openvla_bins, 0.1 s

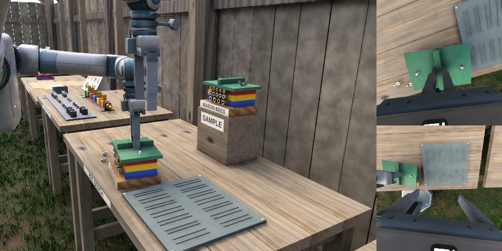R -114 -67 859, -2 96 28, 35 27 -90, 128. L -188 63 1154, -2 96 28, 36 26 -90, 17. Base. Camera 495, 2 -96 -28

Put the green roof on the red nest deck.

128 128 128 128 128 128 255 128 128 128 128 128 128 79 128 128 128
